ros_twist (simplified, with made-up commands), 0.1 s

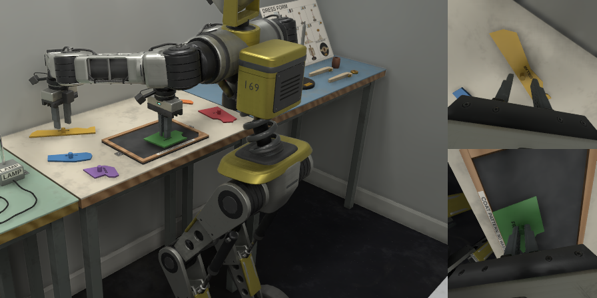R 292 26 37, 0 -1 -100, 100 -6 0, 11. L 576 202 43, 0 0 -100, 18 -98 0, 37. Base. Camera -795 1159 767, 54 -71 -45, -79 -62 4

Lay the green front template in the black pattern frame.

right_twist: {linear: {x: 0.000, y: -0.002, z: -0.021}, angular: {x: 0.08, y: -0.04, z: 0.00}}
right_gripper: {position: 0.000}
left_twist: {linear: {x: 0.004, y: 0.007, z: -0.071}, angular: {x: 0.00, y: 0.00, z: 0.00}}
left_gripper: {position: 0.037}
cmd_vel: {linear: {x: 0.000, y: 0.000}, angular: {z: 0.00}}
